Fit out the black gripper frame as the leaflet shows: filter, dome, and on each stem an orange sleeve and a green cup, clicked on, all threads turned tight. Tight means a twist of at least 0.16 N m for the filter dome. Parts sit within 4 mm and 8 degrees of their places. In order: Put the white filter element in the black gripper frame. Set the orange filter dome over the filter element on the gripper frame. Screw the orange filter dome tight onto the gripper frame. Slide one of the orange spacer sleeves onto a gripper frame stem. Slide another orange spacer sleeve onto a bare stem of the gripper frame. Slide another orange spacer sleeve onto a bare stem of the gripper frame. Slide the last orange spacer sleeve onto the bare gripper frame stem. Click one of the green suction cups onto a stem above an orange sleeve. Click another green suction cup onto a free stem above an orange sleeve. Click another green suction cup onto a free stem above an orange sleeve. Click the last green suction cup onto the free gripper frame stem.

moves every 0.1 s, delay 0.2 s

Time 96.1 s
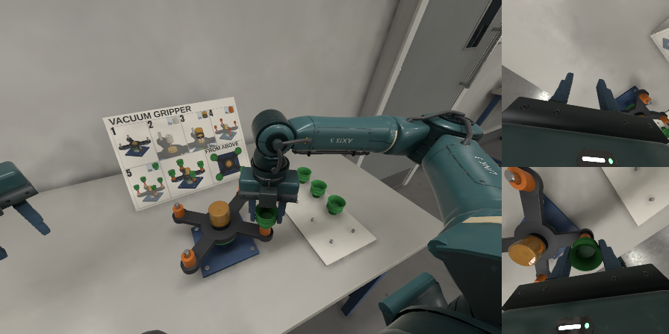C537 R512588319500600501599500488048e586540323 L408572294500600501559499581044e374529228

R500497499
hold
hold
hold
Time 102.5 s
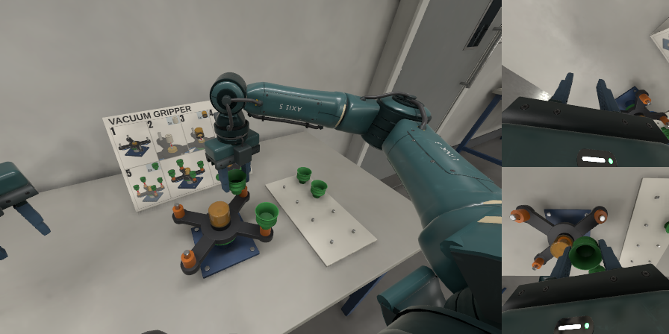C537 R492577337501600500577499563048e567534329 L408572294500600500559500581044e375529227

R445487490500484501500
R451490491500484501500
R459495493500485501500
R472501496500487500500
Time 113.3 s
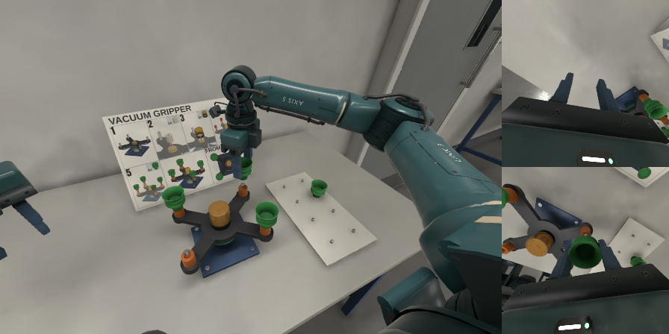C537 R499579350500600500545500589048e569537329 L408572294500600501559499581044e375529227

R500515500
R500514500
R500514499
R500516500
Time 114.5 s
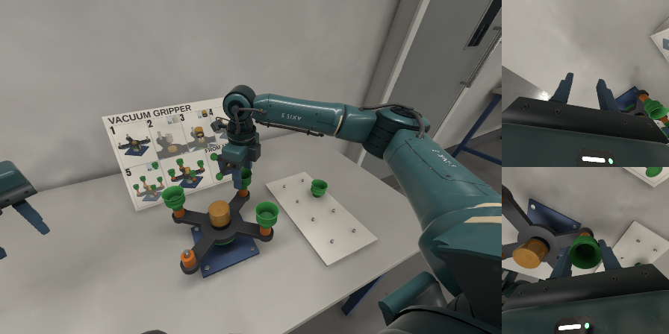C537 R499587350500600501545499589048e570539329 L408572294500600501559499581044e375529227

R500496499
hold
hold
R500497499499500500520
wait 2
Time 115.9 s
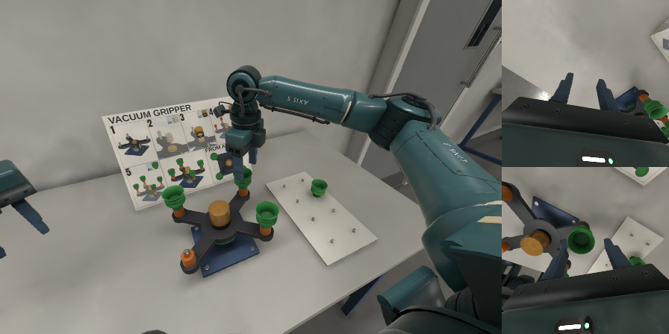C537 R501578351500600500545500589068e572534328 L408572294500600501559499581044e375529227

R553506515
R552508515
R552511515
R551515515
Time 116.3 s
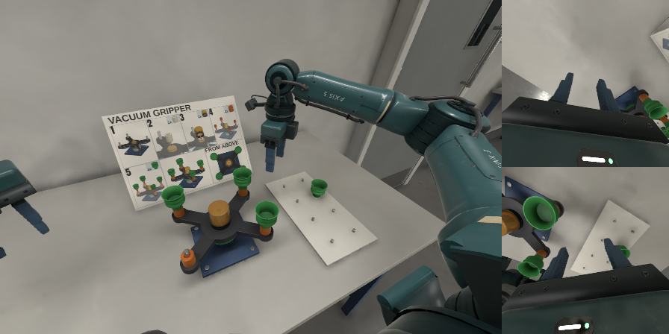C537 R524576357499600500545500589068e588536322 L408572294500600501559499581044e375529227

R550517515
R548522515e524503482
R545526513
R534529510
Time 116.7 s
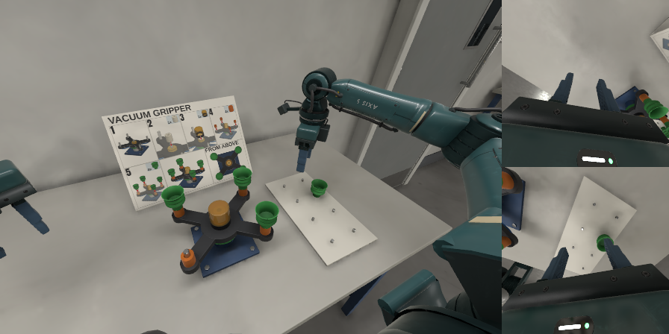C537 R545582363500600500545500589068e600538314 L408572294500600501559499581044e375529227

R522529506
R511524503
R504517501
R500509501
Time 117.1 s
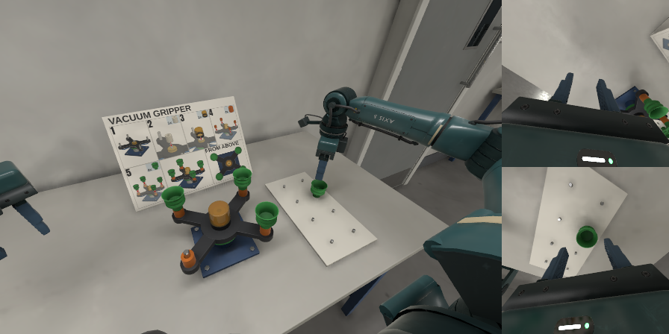C537 R560594367500600500545500589068e606540309 L408572294500600501559499581044e375529227

R499504500
hold
hold
hold
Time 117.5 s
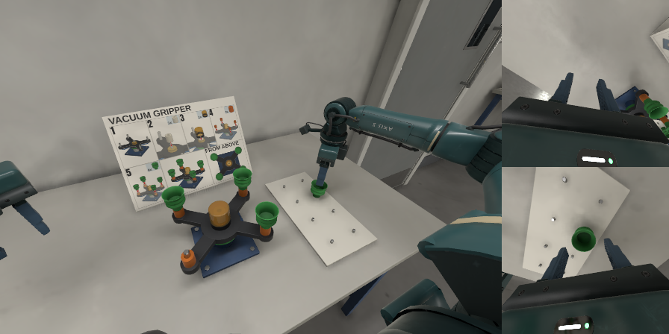C537 R562599368500600500545500589068e607542309 L408572294500600501559499581044e375529227

R499510499
R499521498
R499527498
R499526499
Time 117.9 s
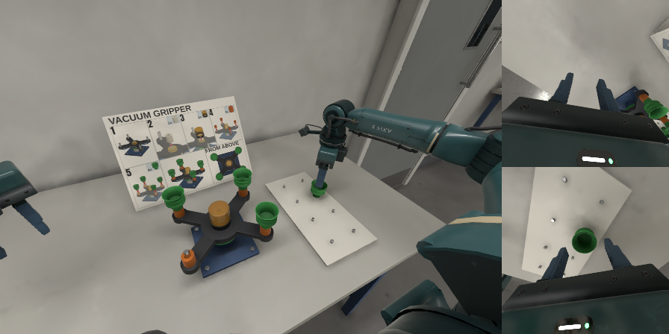C537 R561601367500600500545500589068e607542309 L408572294500600501559499581044e375529227

R500520500
R500514500500500500469
R500508500
R500504500
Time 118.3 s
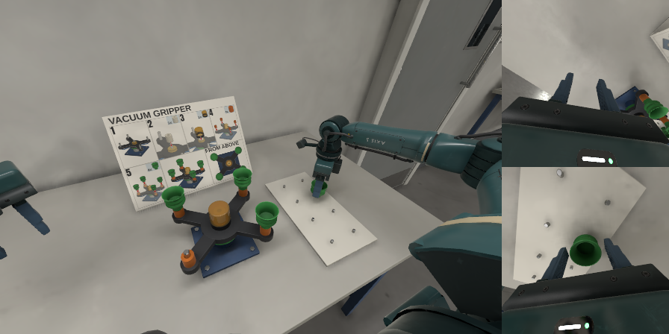C537 R561611367500600500545500589068e606545309 L408572294500600501559499581044e375529227

hold
hold
hold
hold
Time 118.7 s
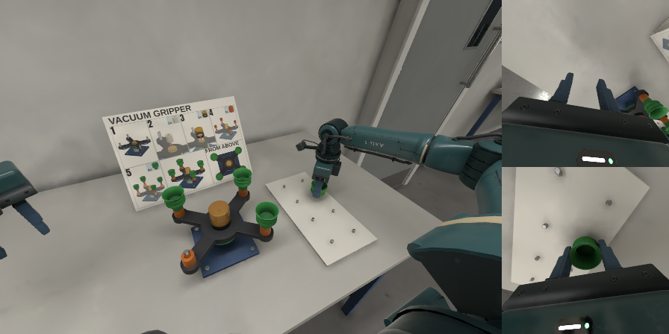C537 R561612367500600500545500589048e606545309 L408572294500600501559499581044e375529227

R500491500
R500480499
R497468498
R492460494
R484455488
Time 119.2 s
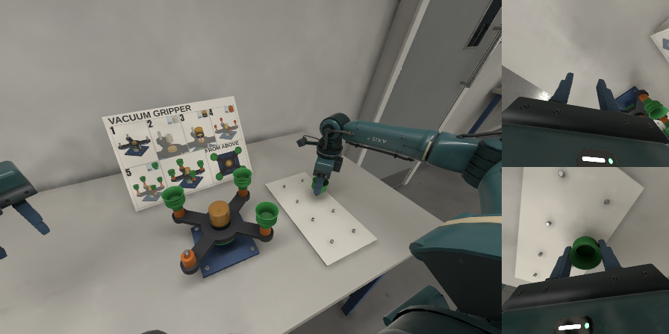C537 R561607367500600500545500589048e606544309 L408572294500600501559499581044e375529227

R477455483e498488503
R470460477e495489506
R465465473e490490507
R462471471
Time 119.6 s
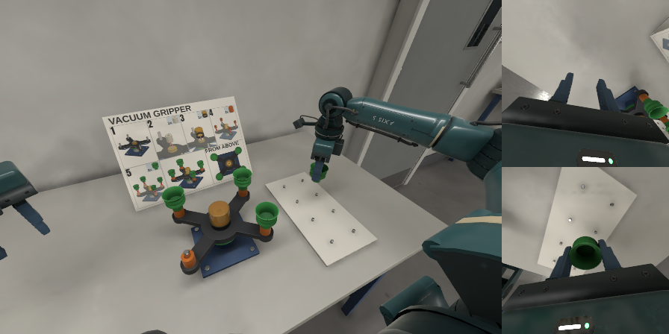C537 R553589361500600500545500589048e606540309 L408572294500600501559499581044e375529227

R461475470500500500500
R459479468
R458482467
R457485466
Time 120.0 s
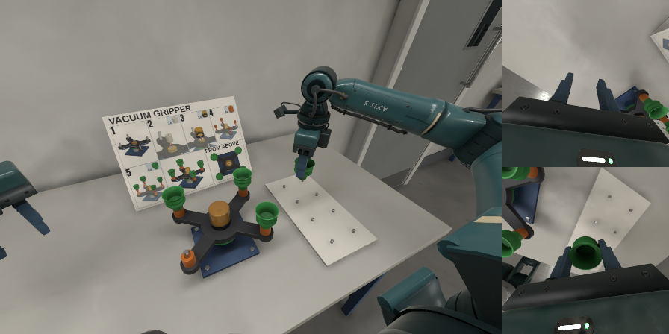C537 R537577349500600501545499589048e602537313 L408572294500600500559500581044e375529227

R457487466
R456489466e465491518
R456491466e462490517
R456493466e459488515
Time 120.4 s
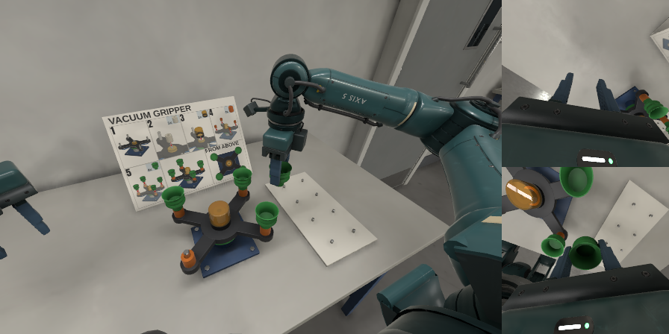C537 R518570334500600500545500589048e591534320 L408572294500600501559500581044e375529227

R455494465e456491514
R455496465e453493512
R455498465e449491508
R456500466
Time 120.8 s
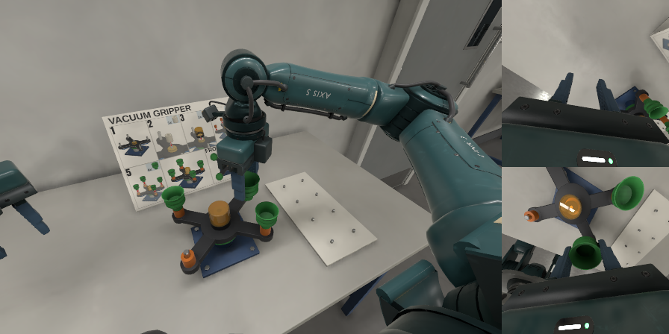C537 R499567320500600500545500589048e573530327 L408572294500600501559499581044e375529227

R457502466
R461504470
R468507475
R478510484
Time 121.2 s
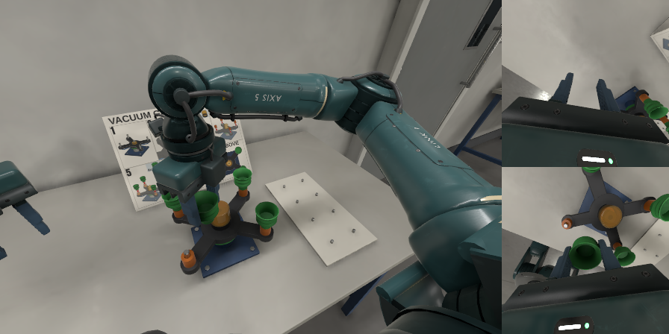C537 R482567307500600500545500589048e552526330 L408572294500600500559500581044e375529227

R488511491
R495509496
R499505499
hold
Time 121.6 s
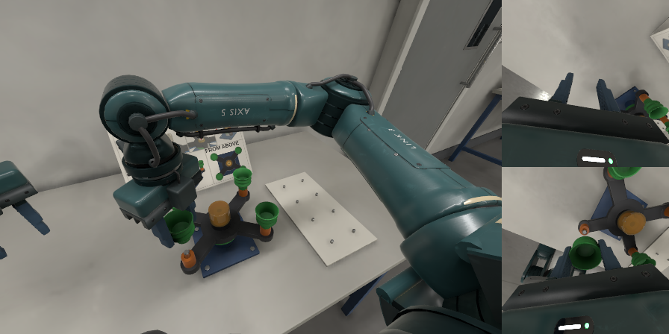C537 R472571300500600500545500589048e540527329 L408572294500600501559499581044e375529227

R501501500
hold
R500500500
hold
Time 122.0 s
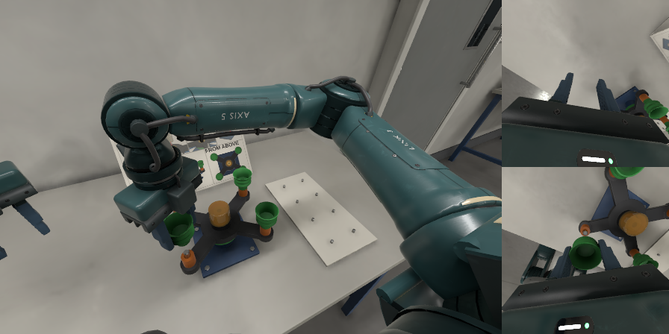C537 R472573299500600500545500589048e540528329 L408572294500600501559499581044e375529227

hold
R498515501
R496530502
R497530502
R499520501
R500515500
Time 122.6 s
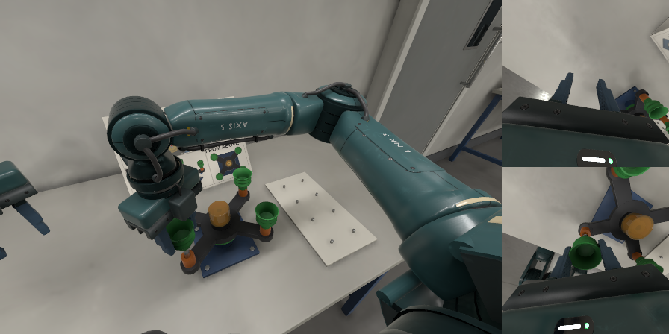C537 R471579300500600500545500589048e539531329 L408572294500600501559499581044e375529227

R500515500
R500514500
R500512500
R500513500
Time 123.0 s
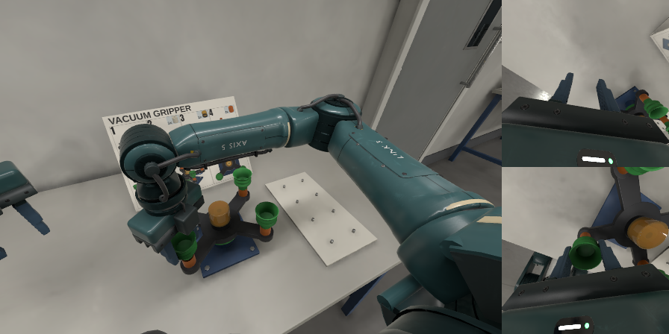C537 R471587300500600500545500589048e539535329 L408572294500600501559499581044e375529227

hold
R500506500
R500499500
R500497500
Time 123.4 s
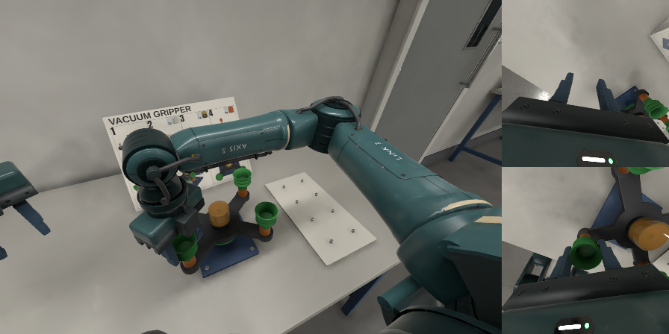C537 R471587301500600500545500589048e539536330 L408572294500600501559499581044e374529227

hold
hold
hold
R500497500500500500520
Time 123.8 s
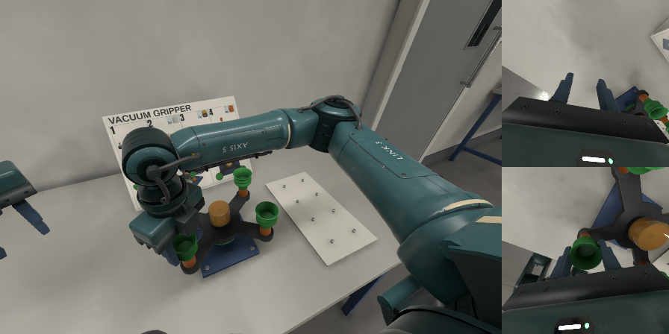C537 R471587300500600500545500589048e539536329 L408572294500600501559499581044e375529227

R500498500
R500497500
R500497500
R500491499
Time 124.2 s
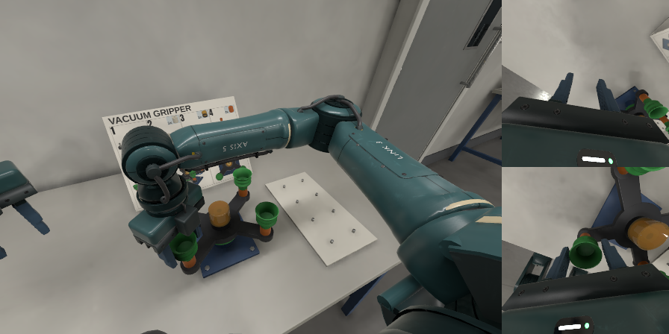C537 R471586300499600500545500589063e539535329 L408572294500600501559499581044e375529227

R501484499
R502473499
R505464498
R513460493
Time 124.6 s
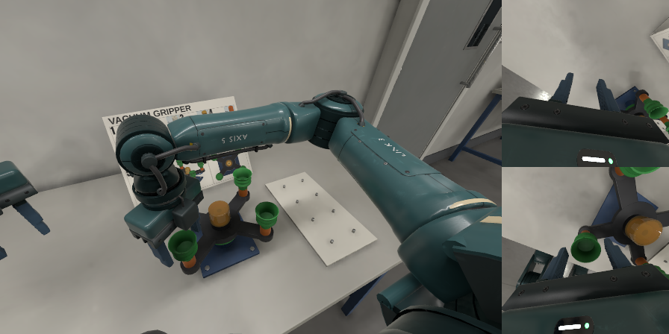C537 R471581300500600500545500589068e539533329 L408572294500600501559499581044e375529227

R523461488
R532467483500500499500
R537473480e525475497
R540478478e531471495
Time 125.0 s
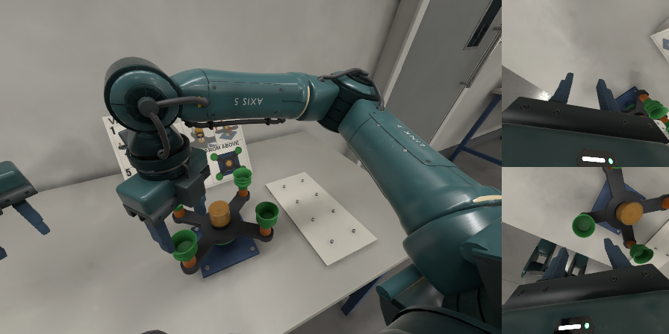C537 R478565296499600500545500589068e543525329 L408572294500600501559499581044e375529227

R541482478e531478494
R538489479
R533495482
R524500487
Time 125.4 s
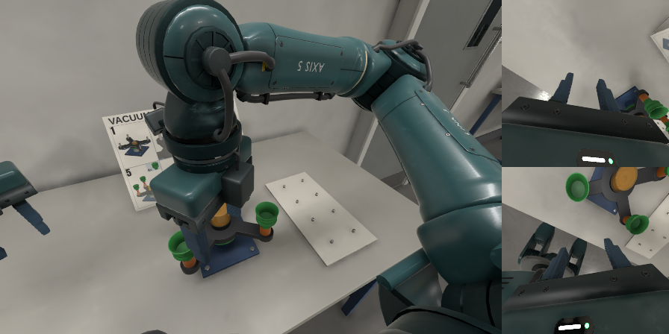C537 R494556287499600500545500589068e554515327 L408572294500600501559499581044e375529227

R515504492
R507504496
hold
hold
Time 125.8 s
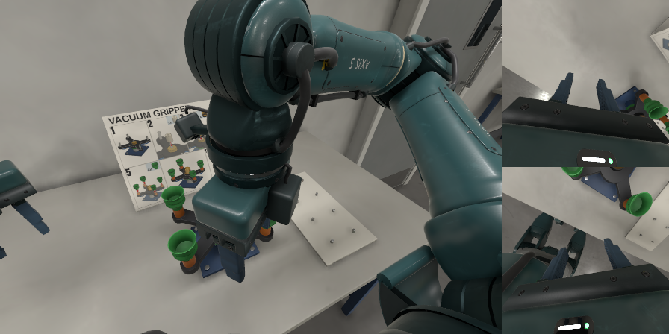C537 R503556282500600500545500589068e562514326 L408572294500600501559499581044e375529227

hold
hold
hold
hold
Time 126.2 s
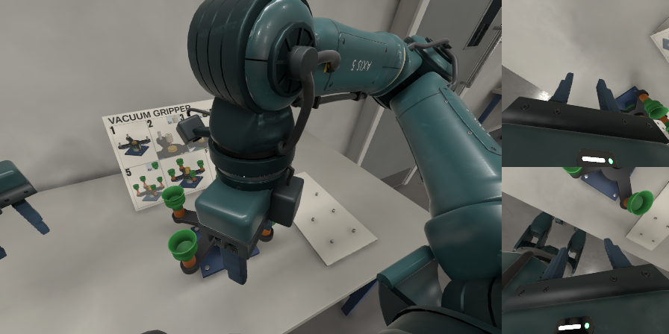C537 R503556281500600500545500589068e562514326 L408572294500600501559499581044e375529227

hold
hold
hold
hold
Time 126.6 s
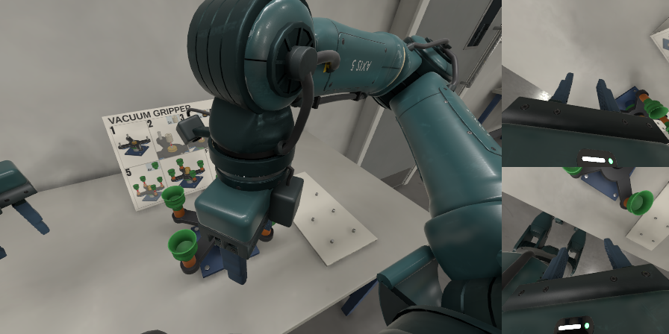C537 R503556281500600500545500589068e562514326 L408572294500600501559499581044e375529227

done
